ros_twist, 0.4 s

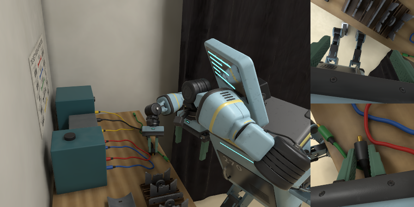R 255 -419 877, 33 52 -79, 82 -57 -2, 23. L 359 -69 1132, 0 0 -100, 0 -100 0, 110. Base. Camera 898 439 1615, -55 -73 -41, -81 58 4

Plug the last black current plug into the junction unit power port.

right_twist: {linear: {x: 0.002, y: 0.000, z: 0.068}, angular: {x: 0.00, y: 0.00, z: 0.00}}
right_gripper: {position: 0.000}
left_twist: {linear: {x: 0.000, y: 0.000, z: 0.000}, angular: {x: 0.00, y: 0.00, z: 0.00}}
left_gripper: {position: 0.110}
cmd_vel: {linear: {x: 0.000, y: 0.000}, angular: {z: 0.000}}
